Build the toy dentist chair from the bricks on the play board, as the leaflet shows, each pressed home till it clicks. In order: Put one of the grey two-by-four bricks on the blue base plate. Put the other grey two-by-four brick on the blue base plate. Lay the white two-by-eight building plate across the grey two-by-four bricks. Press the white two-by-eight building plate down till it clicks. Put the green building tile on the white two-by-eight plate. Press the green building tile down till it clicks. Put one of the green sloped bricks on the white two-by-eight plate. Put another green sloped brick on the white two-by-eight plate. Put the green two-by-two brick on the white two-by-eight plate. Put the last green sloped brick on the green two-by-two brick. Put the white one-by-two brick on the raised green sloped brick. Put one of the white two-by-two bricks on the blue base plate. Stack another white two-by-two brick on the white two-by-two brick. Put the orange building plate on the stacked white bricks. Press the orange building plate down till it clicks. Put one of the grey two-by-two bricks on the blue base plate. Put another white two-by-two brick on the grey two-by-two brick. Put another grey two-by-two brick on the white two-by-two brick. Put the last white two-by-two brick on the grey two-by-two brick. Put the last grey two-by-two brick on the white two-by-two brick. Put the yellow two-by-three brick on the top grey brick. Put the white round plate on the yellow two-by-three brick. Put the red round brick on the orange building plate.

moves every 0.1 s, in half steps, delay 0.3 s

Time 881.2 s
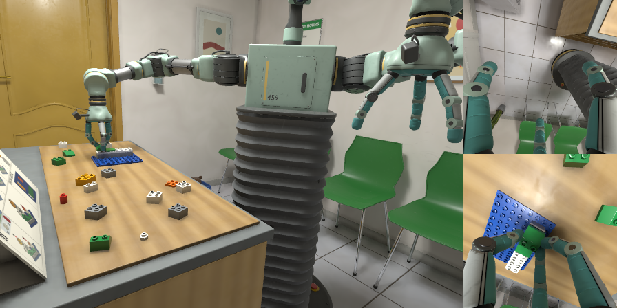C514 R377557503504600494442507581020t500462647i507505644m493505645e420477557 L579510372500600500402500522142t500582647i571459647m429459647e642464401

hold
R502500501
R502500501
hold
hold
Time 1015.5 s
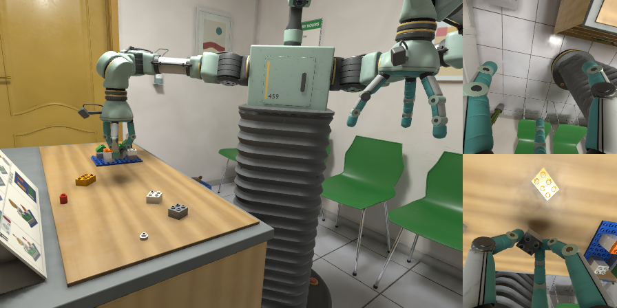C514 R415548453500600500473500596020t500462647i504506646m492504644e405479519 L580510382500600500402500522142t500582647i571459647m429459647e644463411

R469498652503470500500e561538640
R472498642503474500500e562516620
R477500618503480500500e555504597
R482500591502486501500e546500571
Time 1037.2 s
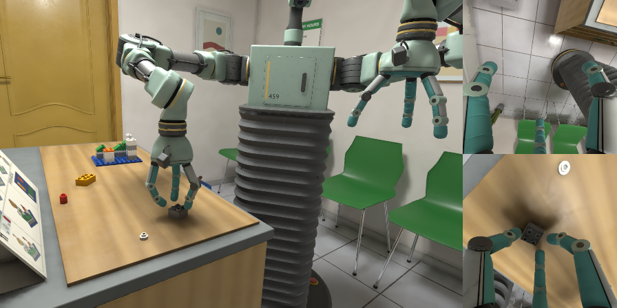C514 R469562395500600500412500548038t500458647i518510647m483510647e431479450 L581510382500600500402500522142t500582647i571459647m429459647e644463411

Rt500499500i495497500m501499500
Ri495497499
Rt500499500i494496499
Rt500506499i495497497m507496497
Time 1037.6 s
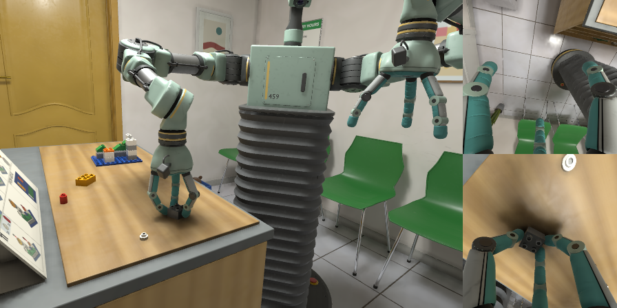C514 R469566395500600500412500548028t500463647i513508647m488508647e432481450 L581510382500600500402500522142t500582647i571459647m429459647e644463411

Rt500511498i491494494m512493494
Rt500515496i488492491m515491491
Rm511492493
R500490503t500514496
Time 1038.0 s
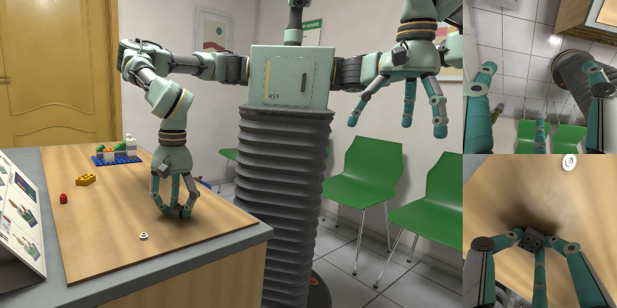C514 R469566395500600500412500548025t500461647i509506647m489506647e432481450 L581510382500600500402500522142t500582647i571459647m429459647e644463411

R500458503i491492494m509492494
R498420506
R487390526499502502500
R471384551500504500500
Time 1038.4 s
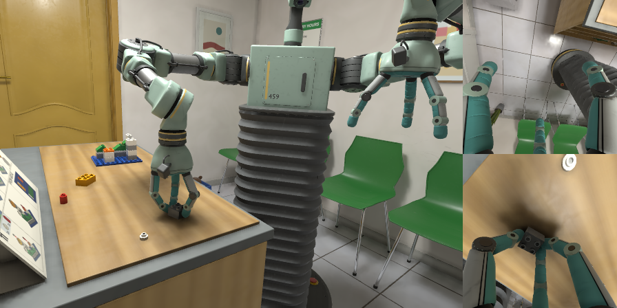C514 R469566395500600500412500548020t500463647i506506645m494505645e432481450 L581510382500600500402500522142t500582647i571459647m429459647e644463411

R448412589500508500500
R431448617500512500500
R420478636502516501500i492491494m508491494
R418486639502516501500
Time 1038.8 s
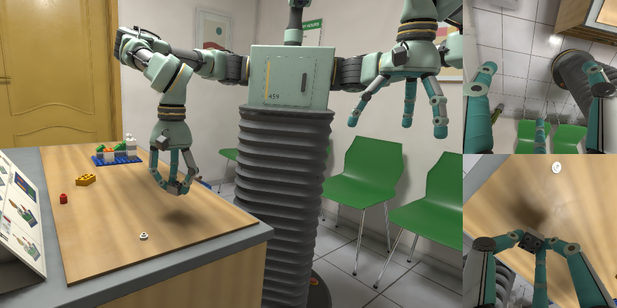C514 R467550398500600500413500548020t500463647i506506645m494505645e428471455 L581510382500600500402500522142t500582647i571459647m429459647e644463411

R418488639503518500500
R418488639503518500500
R419490641502520501500
R419488641502520501500
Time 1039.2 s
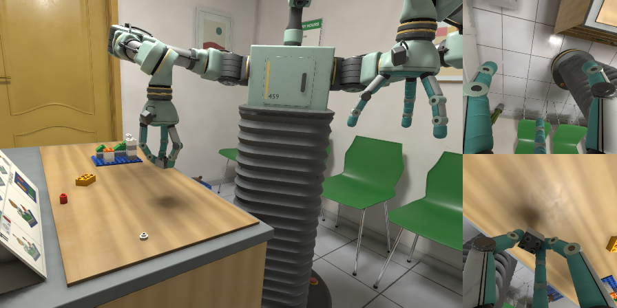C514 R454544420499600499417500555020t500463647i506506645m494505645e414468476 L581510382500600500402500522142t500582647i571459647m429459647e644463411

R419488641502522501500
R419488641502522501500
R420490639502522501500i493491495m507490494
R419490638502520501500
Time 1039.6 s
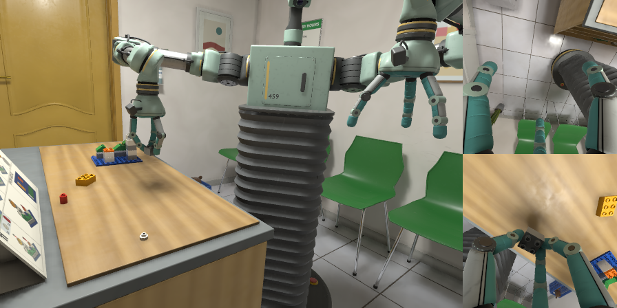C514 R440542444499600500424500565020t500463647i506506645m494505645e406472505 L581510382500600500402500522142t500582647i571459647m429459647e644463411

R419488638502518501500e545578650
R419488638502518501500e556562641
R421488635502516501500e560540623
R426488626502514501500e558518606
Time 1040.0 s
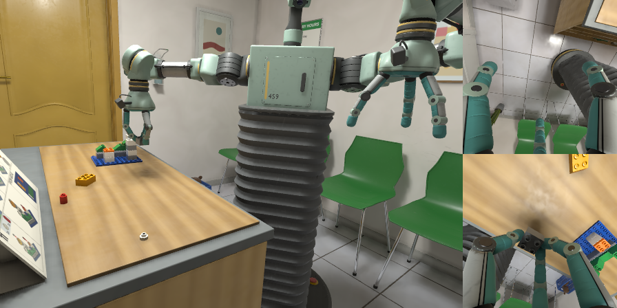C514 R426541468500600500433500574019t500463647i506505645m494505645e408485536 L580510383500600500402500522142t500582647i571459647m429459647e644463411

R438490604e548504580
R452492582502506501500e537498559
R467498556e523496532
R480504538502504501500
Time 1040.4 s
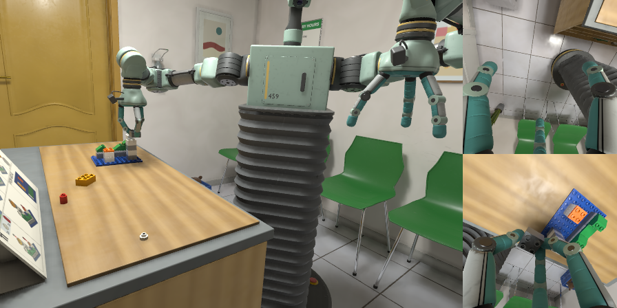C514 R412539491500600500440500580019t500463647i506505645m493505645e418494560 L580510383500600500402500522142t500582647i571459647m429459647e644463411

R489510520502502501500
R497514507i494491495m506490495
R500514503
R502510501
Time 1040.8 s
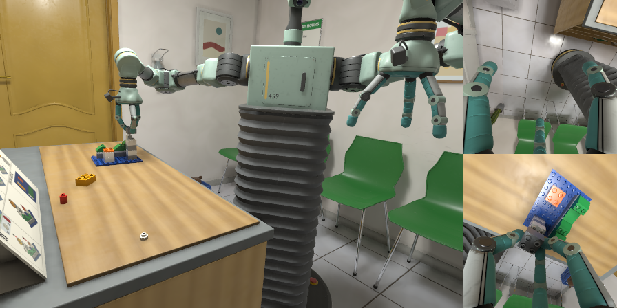C514 R405539503500600500443500582019t500463647i506505645m493505645e424495569 L580510382500600500402500522142t500582647i571459647m429459647e644463411

R503506503
hold
hold
R502498501
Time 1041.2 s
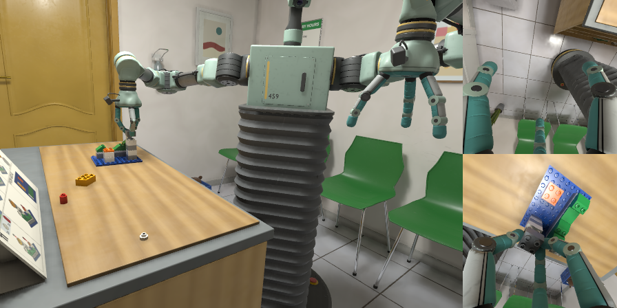C514 R404542504499600501443499582020t500462647i506505645m493505645e425495569 L580510382500600500402500522142t500582647i571459647m429459647e644463411

hold
Ri495491496m505490495
hold
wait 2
R504496501
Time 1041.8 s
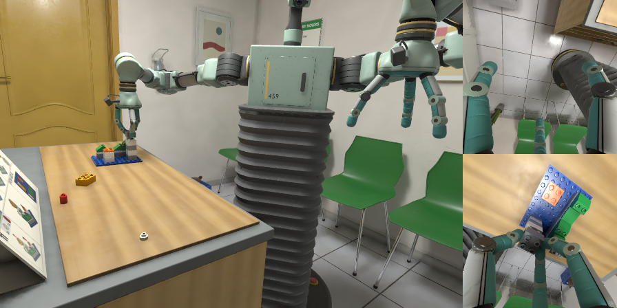C514 R404543504499600501443499582020t500462647i506505645m493504645e425496570 L580510382500600500402500522142t500582647i571459647m429459647e644463411

R506496499
hold
hold
hold
R500502503495496496500
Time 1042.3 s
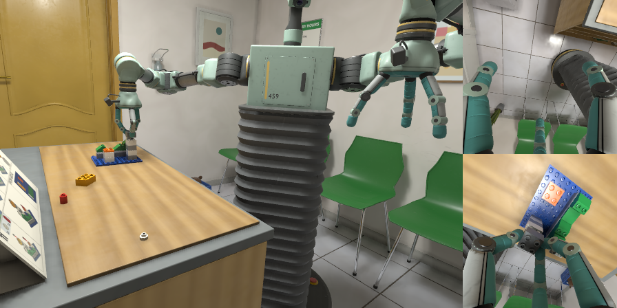C514 R404543504499600501443499582020t500462647i506505645m493504645e425496570 L580510382500600500402500522142t500582647i571459647m429459647e644463411

R500504503491492495500
R500506503491494495500
R502504501
R502504501
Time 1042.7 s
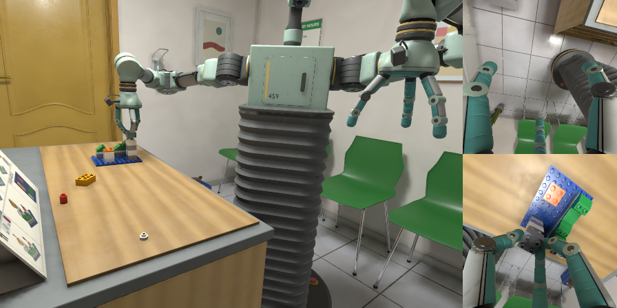C514 R404543503500600499442501582020t500462647i506505645m493504645e425496570 L580510382500600500402500522142t500582647i571459647m429459647e644463411

R502504501
R502502501500500500500
R502500501t500515496i496492496m504490496
R503500503
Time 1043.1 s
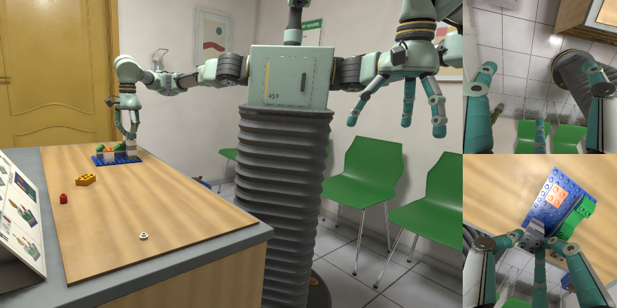C514 R404544503502600496441504580020t500462647i506505645m493504645e426497571 L580510382500600500402500522142t500582647i571459647m429459647e644463411

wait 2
R502496501
R502494501
hold
R502496504497500500500
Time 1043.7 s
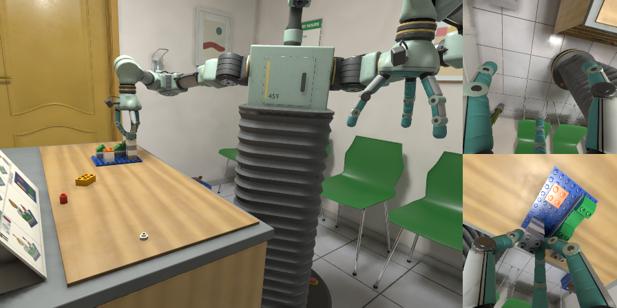C514 R404545503502600496440504580020t500462647i506505645m493504645e427498571 L580510382500600500402500522142t500582647i571459647m429459647e644463411

R502498504
R502500504
R502502501
R502502501
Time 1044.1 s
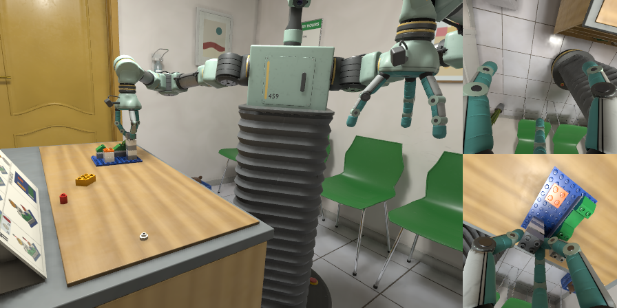C514 R404544503502600496441505580020t500462647i506505645m493504646e427497571 L580510382500600500402500522142t500582647i571459647m429459647e644463411

hold
hold
hold
R502502501t500524491i488486489m513485488
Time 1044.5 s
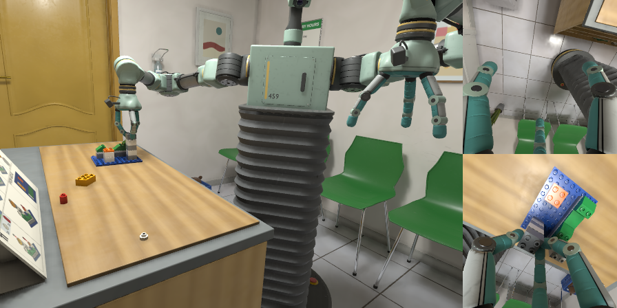C514 R404545504502600495440505580020t500462647i506505645m493504646e427498571 L581510382500600500402500522142t500582647i571459647m429459647e644463411

Rt500534485i478481479m523480477
R502506501t500535484i477481478m524479476
R502510501e500510497
R502514504t500532486i478480479e501512496
R501518506e503512500
R499520504e503512500
R498522506
